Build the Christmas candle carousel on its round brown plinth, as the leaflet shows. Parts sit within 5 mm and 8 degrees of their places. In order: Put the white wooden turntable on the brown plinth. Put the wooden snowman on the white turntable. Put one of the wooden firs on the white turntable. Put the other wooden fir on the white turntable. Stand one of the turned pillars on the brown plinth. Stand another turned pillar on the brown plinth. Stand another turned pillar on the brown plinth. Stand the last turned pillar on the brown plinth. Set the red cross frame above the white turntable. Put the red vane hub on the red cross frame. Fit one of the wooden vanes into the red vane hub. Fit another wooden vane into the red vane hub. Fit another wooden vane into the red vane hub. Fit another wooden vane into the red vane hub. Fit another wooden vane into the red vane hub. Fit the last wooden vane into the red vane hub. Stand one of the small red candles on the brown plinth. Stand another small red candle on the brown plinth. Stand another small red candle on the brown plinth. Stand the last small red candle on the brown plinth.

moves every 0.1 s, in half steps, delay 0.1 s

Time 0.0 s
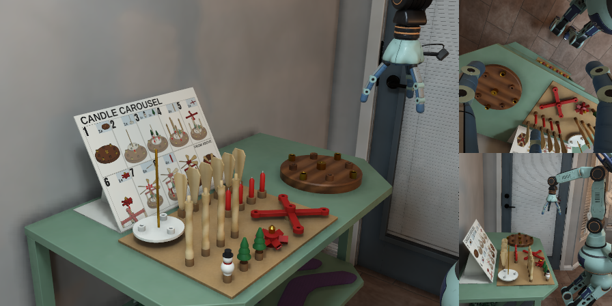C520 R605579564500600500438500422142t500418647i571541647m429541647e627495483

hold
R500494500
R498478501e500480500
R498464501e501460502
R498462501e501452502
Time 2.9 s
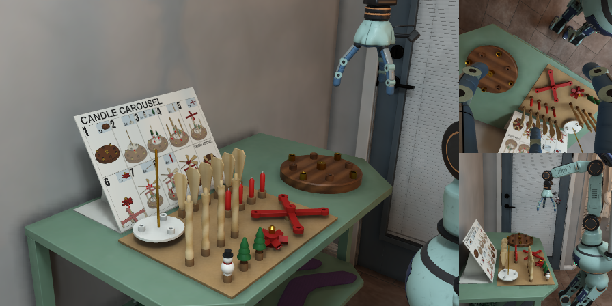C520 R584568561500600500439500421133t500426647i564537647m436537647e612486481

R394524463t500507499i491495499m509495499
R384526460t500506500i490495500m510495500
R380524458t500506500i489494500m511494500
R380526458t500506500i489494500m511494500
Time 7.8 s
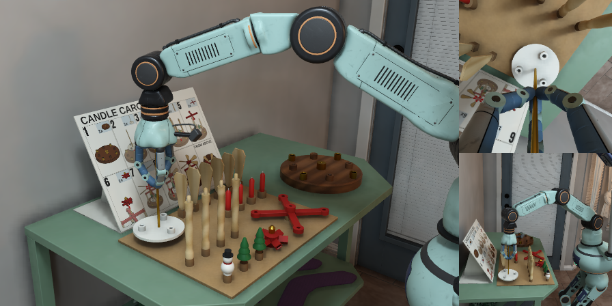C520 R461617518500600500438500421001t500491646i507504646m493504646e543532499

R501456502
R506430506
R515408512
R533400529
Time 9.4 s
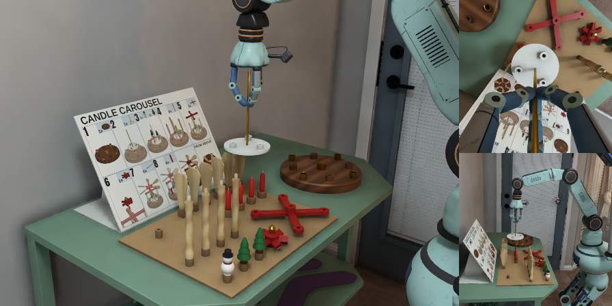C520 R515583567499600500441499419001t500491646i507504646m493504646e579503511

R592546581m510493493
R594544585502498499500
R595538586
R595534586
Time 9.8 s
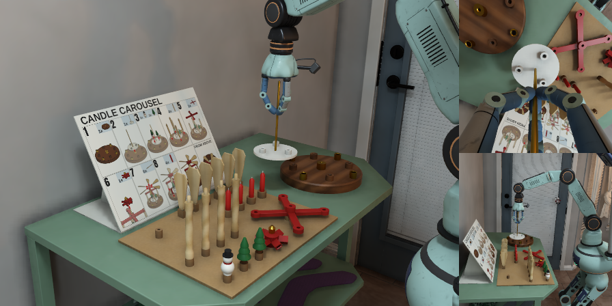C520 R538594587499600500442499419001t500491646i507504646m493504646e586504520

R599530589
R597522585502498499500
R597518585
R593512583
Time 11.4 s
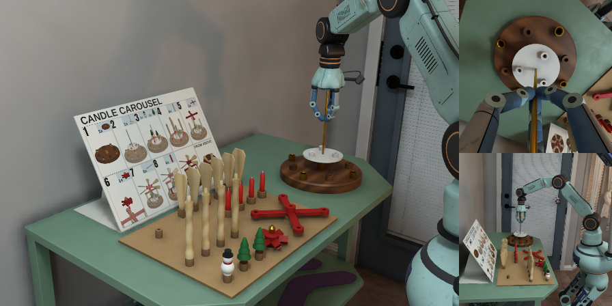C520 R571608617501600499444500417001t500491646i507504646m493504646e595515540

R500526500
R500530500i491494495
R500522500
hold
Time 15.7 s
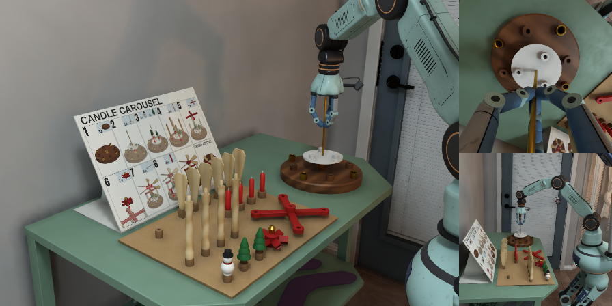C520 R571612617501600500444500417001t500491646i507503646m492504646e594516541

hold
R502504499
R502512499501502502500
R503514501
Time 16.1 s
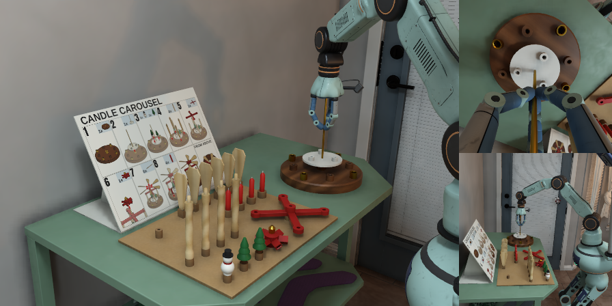C520 R571614617501600499444500417001t500491646i507503646m492504646e594517541

R501512502501502502500
R500506500
hold
hold
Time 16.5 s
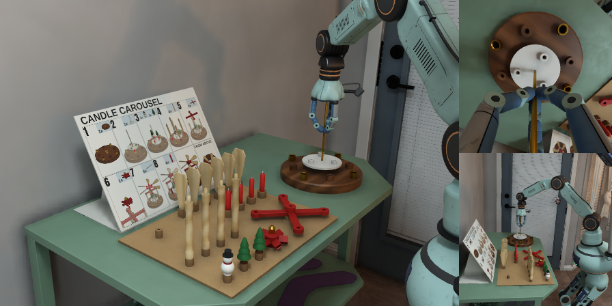C520 R572615617500600500443500418001t500491646i507503646m492504646e594517542

hold
Rt500505497i497498498m505495497
R500500500t500499500i499500500m501500500
Rt500498500i502501500m498501500
Rt500496500i504502500m496502500
Rt500490500i511506500m490506500
Rt500481500i518511500m483510500
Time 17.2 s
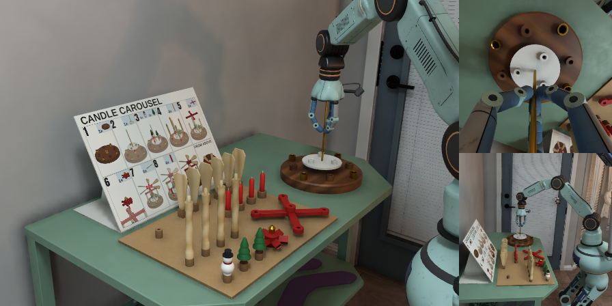C520 R572615617500600500443500418011t500485646i511506646m488506646e594517542

Rt500485500m486509500
Rt500491500
hold
R500490500i501501501
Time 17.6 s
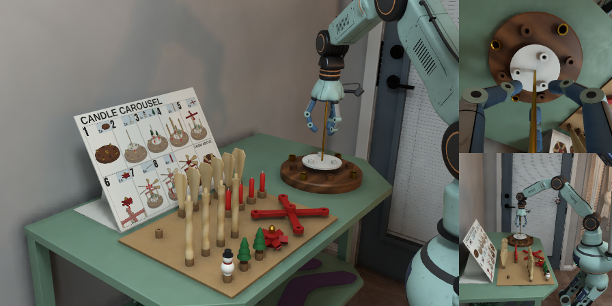C520 R572615617500600500443500418044t500470646i526515646m474515646e594517542

R500470500
R500444500
R500422500
R500410500
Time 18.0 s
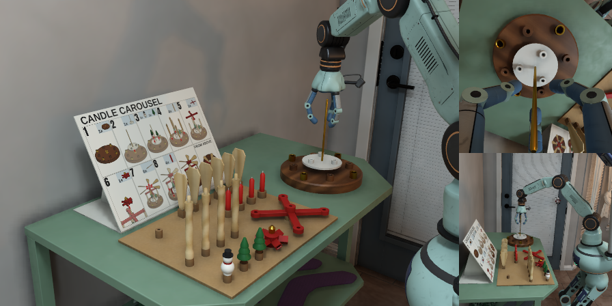C520 R572605617500600500443500418044t500470646i526515647m474515646e595514539

R498404501
R493420481
R482448445499496498500
R471482410499494498500
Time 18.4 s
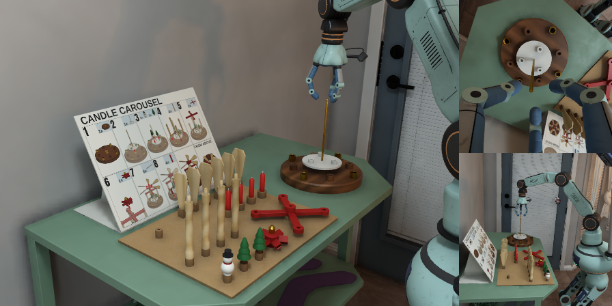C520 R570588612500600500444500417044t500470646i526515647m474515646e596507531

R462508389500492500500
R456524383498492501500
R454530383498492501500
R452532384497492499500
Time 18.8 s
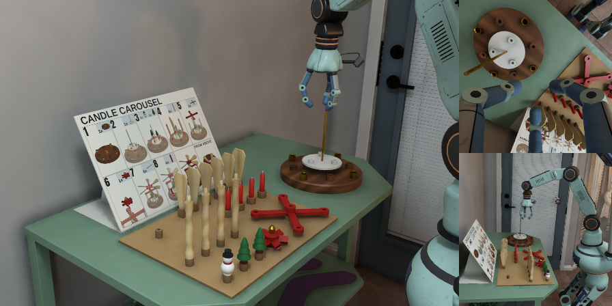C520 R562591590500600500448500415044t500470646i526515647m474515646e596499519

R450530385497492499500
R446532385498492501500
R444534386498492501500
R444534391498492501500
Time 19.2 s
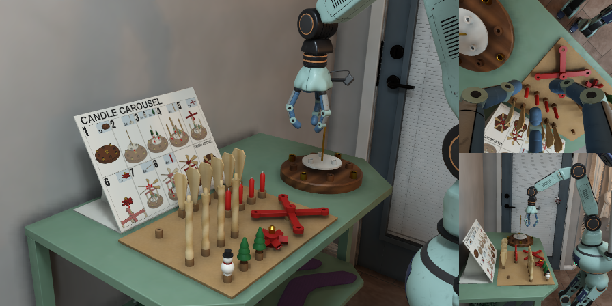C520 R550599562500600500454500411044t500470646i526515647m474515646e596493503

R443536392498492501500
R440538391498492501500
R437538391498492501500
R437536393498492501500
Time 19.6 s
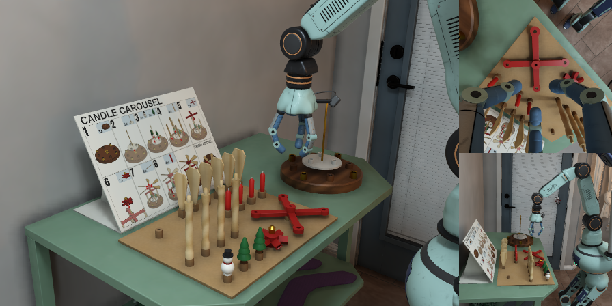C520 R539606541500600500459500409044t500470646i526515647m474515646e594492499

R438536395498492501500
R436538392498490501500
R436536392498490501500
R436536392498492501500
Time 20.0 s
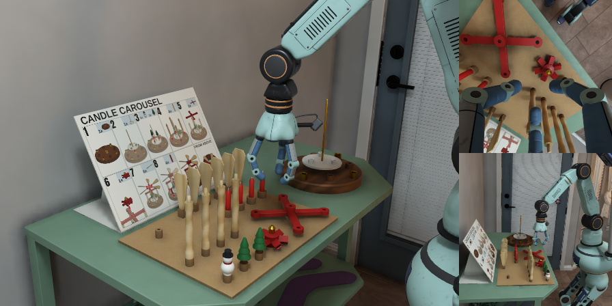C520 R526614518500600500465501406044t500470646i526515647m474515646e588494495

R436534392498492501500
R436534392498492501500
R434534393498492501500
R435532394498492501500
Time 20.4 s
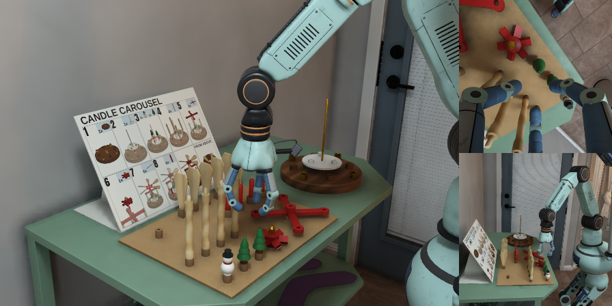C520 R511622491501600501471501404044t500470646i526515647m474515646e573500488

R439530401498494501500
R455532426498494501500
R474536460
R489528486
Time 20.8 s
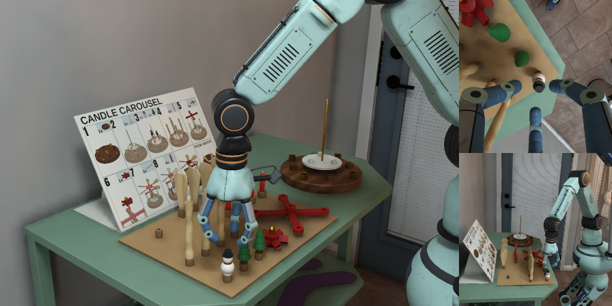C520 R502628475501600501475501403044t500470646i526515647m474515646e565505483

R495514496
hold
hold
hold
R499512503t500504501i495497500m504498501
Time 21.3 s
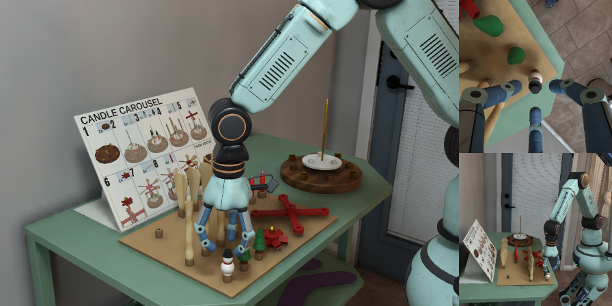C520 R501631474500600500475500403044t500470646i526515647m474515646e562507482

R501526502
R500534500498500501500t500504500i495497499m504498500
R500534500t500506500i495497500m505497500
R500528500t500506500i495497500m505497500
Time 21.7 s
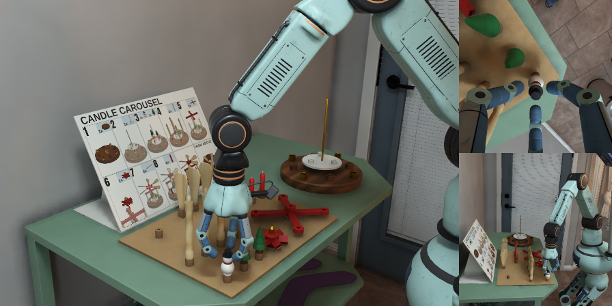C520 R501635475500600500475500403036t500474647i521513647m477513647e559509482

R500520500t500505500i496497500m505497500
R500510500t500506500i495497500m505497500
Rt500505500i495497500m505497500
Rt500505500i495497500m505497500
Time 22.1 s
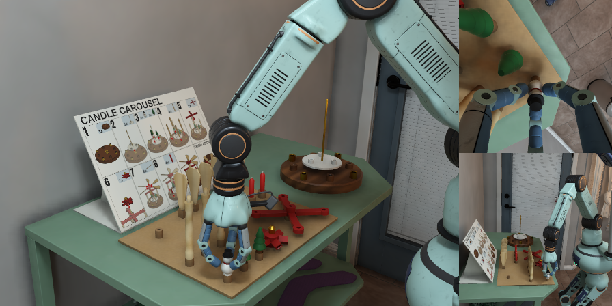C520 R501640475500600499475499403023t500481647i516510647m483510647e557511482

Rt500506500i497498500m505497500
Rt500500499i500500499m505497499
Rt500502499i497498499m502499499
Rt500506497i492495496m506496496
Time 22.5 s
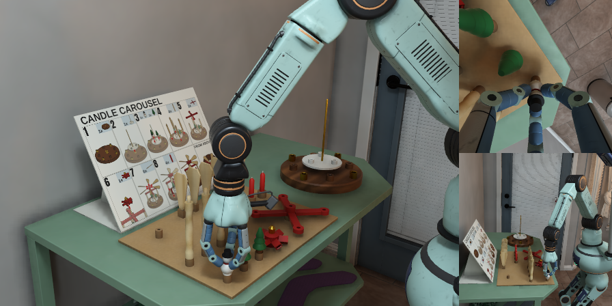C520 R501640475500600499475499403016t500484648i514509648m487507648e557511482

Rt500510496i488493494m509495495
R500496500
R500478500
R502456503t500508497
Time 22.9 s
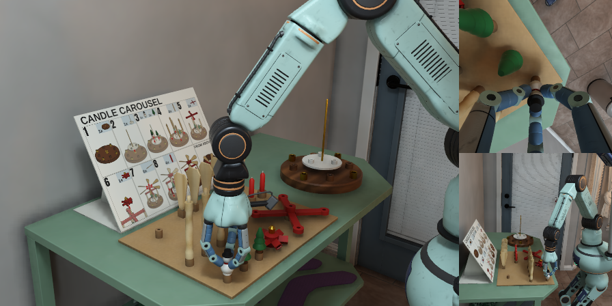C520 R501639475500600499475499403014t500485647i513508647m488507647e558510482

R510430515i490493495
R520412532
R540416562503500501500t500508496i489492494m509494495
R557432589503498501500t500509495i488491493m511494494
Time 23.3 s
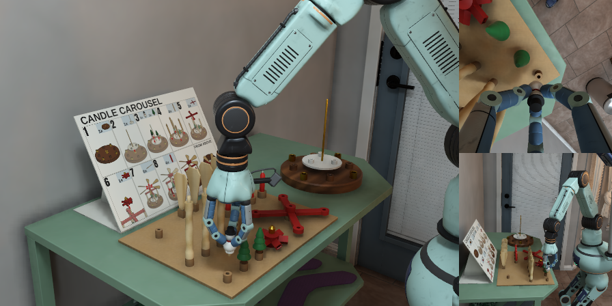C520 R504623480499600499475499403014t500485647i513508647m488507647e571501485

R567450602503498501500t500510495i487491492m512493493
R571460604i487490492
R577470605503500501500
R582478606504498502500
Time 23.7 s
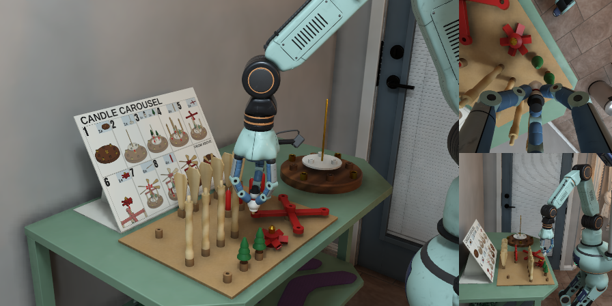C520 R519613502498600501476500403013t500485647i513508647m488507646e587493491

R586486604m512493493
R589494602503498501500
R592504600504498500500
R597512600506500501500
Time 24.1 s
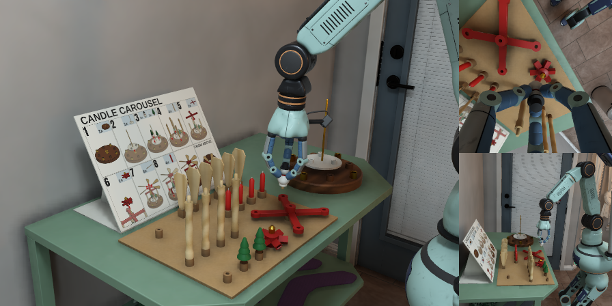C520 R535610521496600501478500403013t500485647i513508647m488507646e596490492

R598518598506500501500
R596522595
R594524599504498500500
R587522603
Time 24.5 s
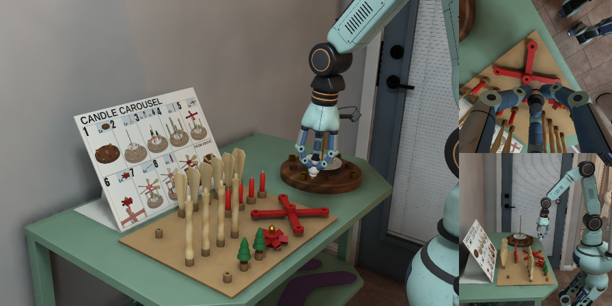C520 R557614545494600504478502402013t500485647i513508647m488507646e601490497

R580520610503498501500
R571520616504498502500
R561516622
R551514629504500500500
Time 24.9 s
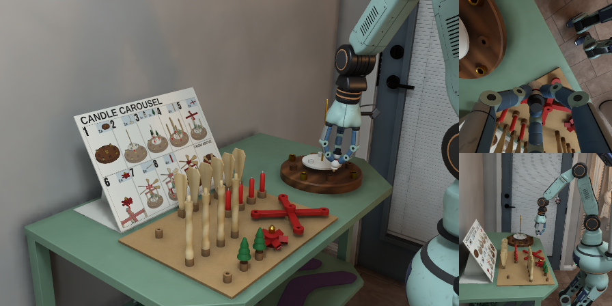C520 R573618568492600505480503402013t500485647i513508647m488507646e600495511

R536512631504500500500
R526510633506498501500
R515506628
R508508616
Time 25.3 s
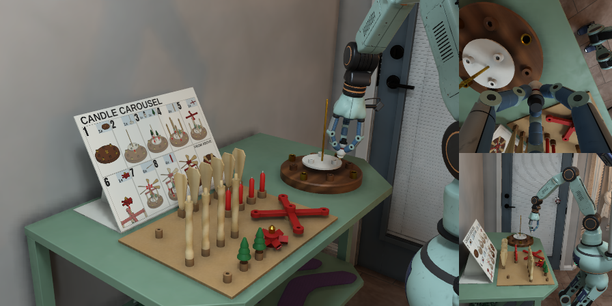C520 R580619593491599506480505402013t500485647i513508647m488507646e600501524

R503520579503500501500
R499530539
R500522514t500509496i488491493m510495495
Rt500507497i490492495m508496496
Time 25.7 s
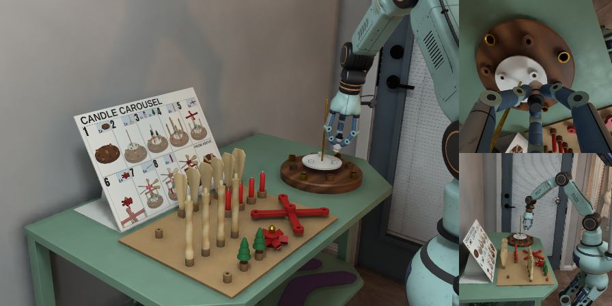C520 R581624611490599507481505402013t500485647i513508647m488507646e600511537

R500502500
Ri490492494
hold
R500508500
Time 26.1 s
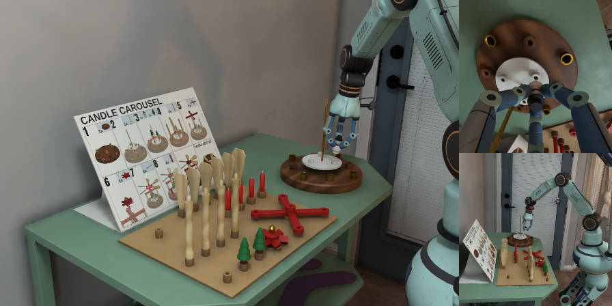C520 R581624611490599508481506402013t500485647i513508647m488507646e600511537

R501518502
R501522502
R498520501
R498518501
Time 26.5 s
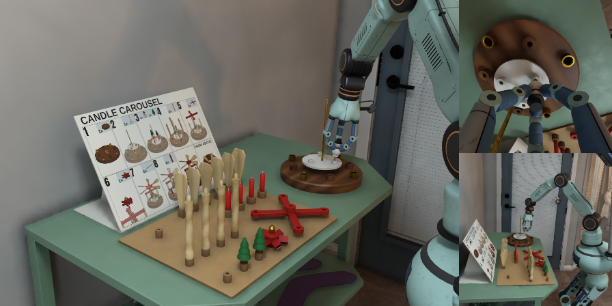C520 R581628611490599508481506402013t500485647i513508647m488507646e599512539

R498514501
R500508500
hold
R500500500
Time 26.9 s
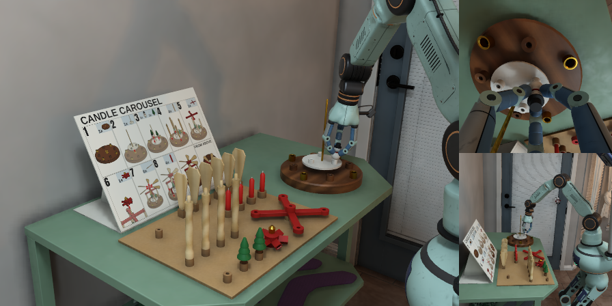C520 R581630611490599508481506402013t500485647i513508647m488507646e599513540

hold
Rt500506497i492494495m506497497
Rt500502499i497498499m502499499
R500498500t500499500i501501500m499501500
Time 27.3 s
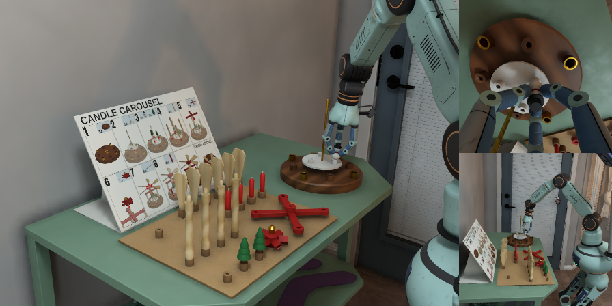C520 R581630611490599508481506402014t500485647i513508647m488507646e599513540

Rt500497500i503502500m497502500
Rt500495500i504502500m496502500
Rt500484499i513507499m486508500
Rt500488500i511506499m488507500
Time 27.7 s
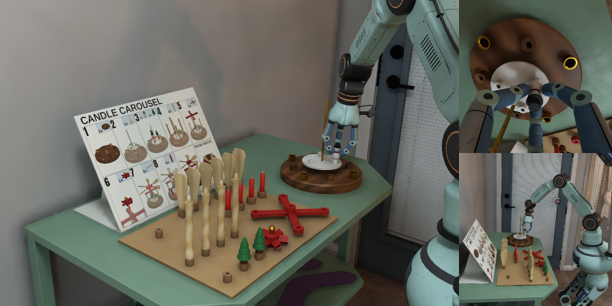C520 R581630611490599508481506402022t500480647i517510647m485509647e599513540

Rm491505500
Ri503501500
hold
hold
R502480499
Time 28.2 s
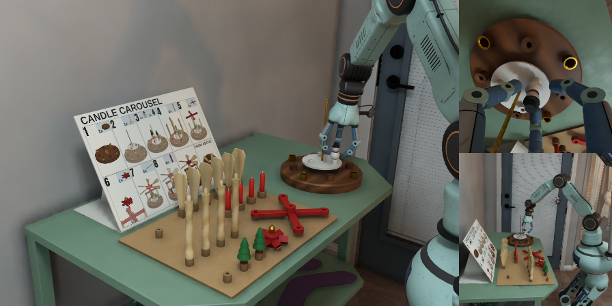C520 R581630611490599508481506402044t500470647i526515647m474515647e599513540

R500462493
R491450470
R474450445499498498500
R456468419498496497500
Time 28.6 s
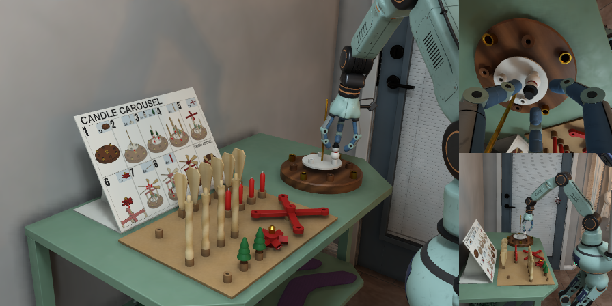C520 R580623608490599508481506402045t500470647i526515647m474515647e600509535

R440488398496494498500
R436500392496494498500
R435502390498494497500
R433502388496494498500
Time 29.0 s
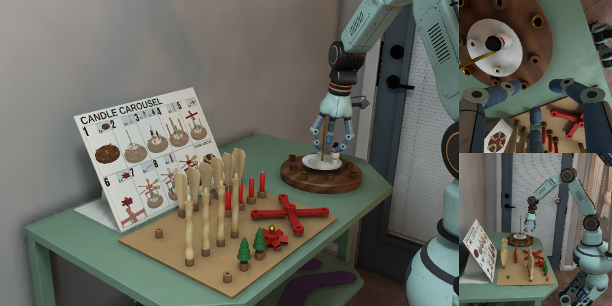C520 R569619588492599507484505401045t500470647i526515647m474515647e596501522

R433504388496494498500
R434504393496494498500
R434506393496494498500
R436506392497496499500
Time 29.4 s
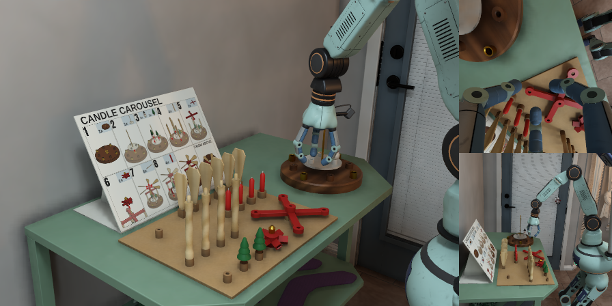C520 R553620561495600505489504401045t500470647i526515647m474515647e592496508

R435508390497494499500
R435508390496494498500
R433508391496494498500
R432508389496494498500
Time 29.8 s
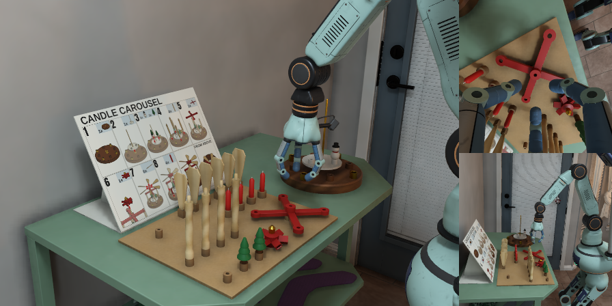C520 R541621540496600504493504400045t500470647i526515647m474515647e590495502

R433508391494494499500
R433508391494494499500
R435508390
R433508388497496499500
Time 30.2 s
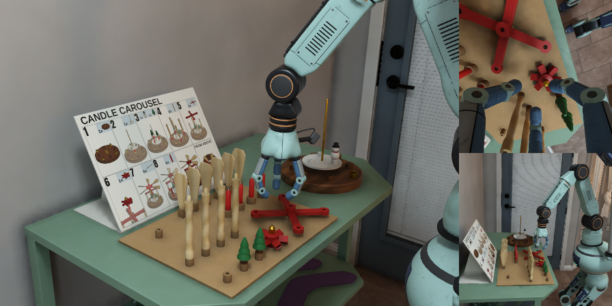C520 R527623517498600502497502400045t500470647i526515647m474515647e583496496

R433510391496494498500
R438512402496494498500
R447516413497496499500
R466526446497498499500
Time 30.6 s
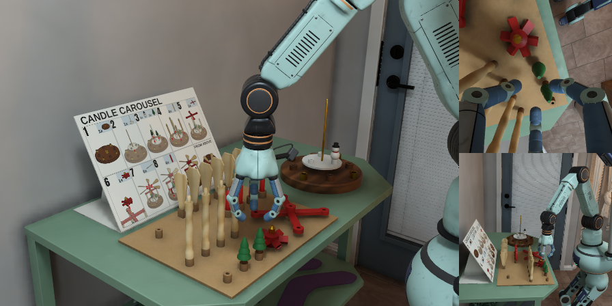C520 R514625493500600501501501400045t500470647i526515647m474515647e574499489

R484532475
R495524496
hold
hold
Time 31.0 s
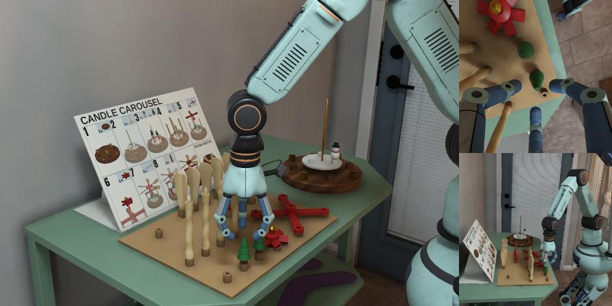C520 R509630486501600500502500400045t500470647i526515647m474515647e567503487

hold
R503512498498498501500t500506500i495498500m504497500
R505524497
R503530498t500506500m504497500
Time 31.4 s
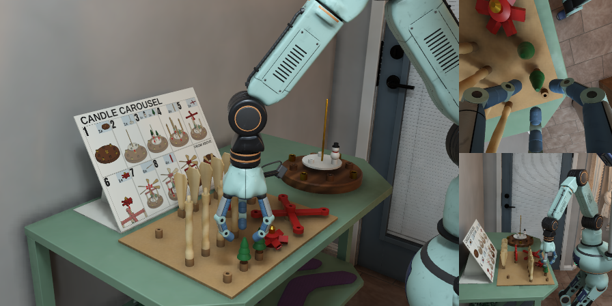C520 R510632485500600500503500400040t500473647i524514647m476514647e566504487

R501530497t500506500i496497500m505498500
R501528497t500506500i496497500m505498500
R500520500501498502500t500506500i496497500m505498500
R500510500t500506500i495498500m505497500
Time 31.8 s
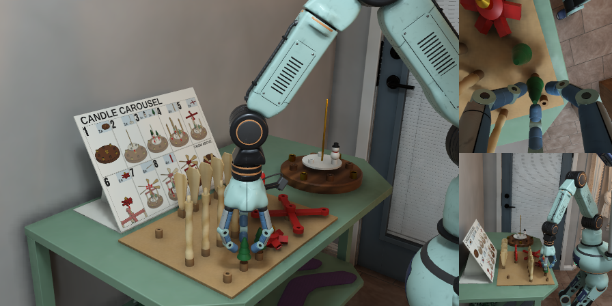C520 R510637485500600499503499400029t500479647i520511647m480512647e563506487

R500502500500500500500t500506500i495498500m504497500
R500500500t500506500i495498500m505497500
Rt500501500i495497500m505497500
Rt500502499i498498499m502499499
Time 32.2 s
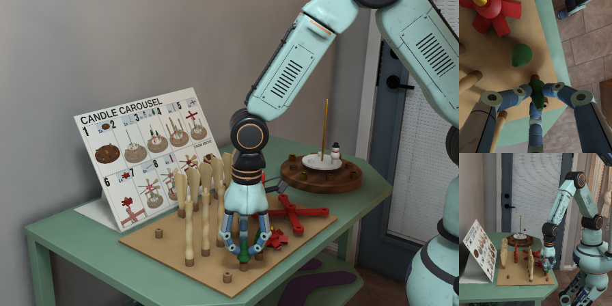C520 R510639485500600500504500400017t500486647i516510647m485509647e562507487

Rt500506497i494496496m506496496
Rt500508496i492496495m507496495
Rm507496496
R500496500i493496497
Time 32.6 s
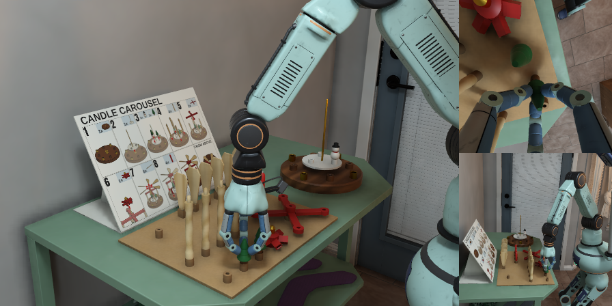C520 R510639485500600500504500400015t500487647i515508646m486508646e562507487

R500480500
R502460503i492496496m507496496
R507434519500502500500i491496496m509496496
R515418542498504501500
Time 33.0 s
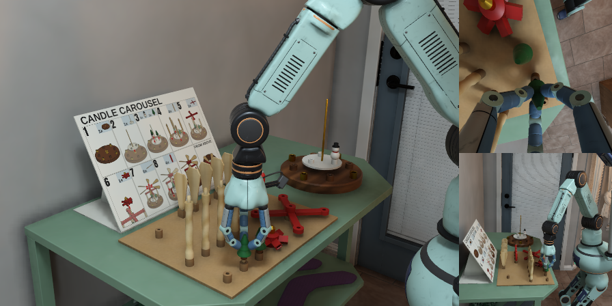C520 R510634485500600500504500400013t500489646i514508646m486507646e565505487

R525428577497506502500
R533446604498506501500t500506498i490495495m510496496
R538460616497506499500t500507497i488494494m511495494
R540466619497508499500t500508496i487494493m513494493
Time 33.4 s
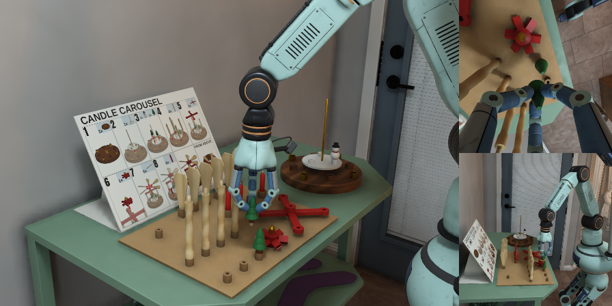C520 R515619501498600498500498400013t500489646i514508646m487507646e578497492

R540470622498508501500
R538474623498508501500
R539478627500508500500m512495494
R539482627499506498500
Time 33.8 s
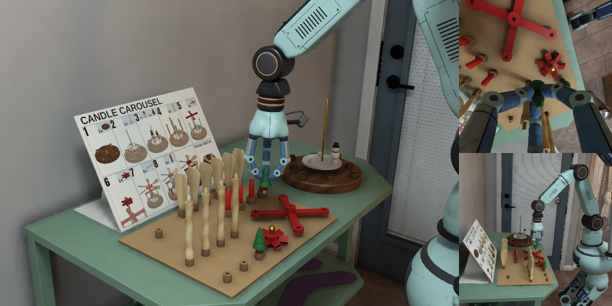C520 R523613526497600495494495400012t500489646i514508646m487507646e585496499

R539486627499506498500
R539492627500508500500
R539496627500508500500
R537498626500506500500
